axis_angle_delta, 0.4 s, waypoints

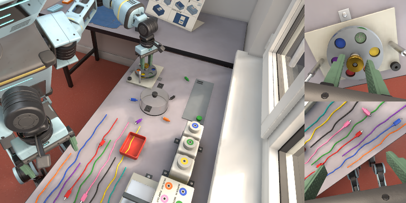R 499 9 199, 0 0 -100, 0 -100 0, 110. L 210 599 70, 0 0 -100, -3 -100 0, 38. Base. Camera 858 3 732, -48 49 -73, 67 74 6

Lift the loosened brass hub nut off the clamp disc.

right position: 0.0 0.0 0.0
left position: 0.0 0.0 0.0; rotation: 0.00 0.00 -1.00 51.8
base: 0.0 0.0 0.0
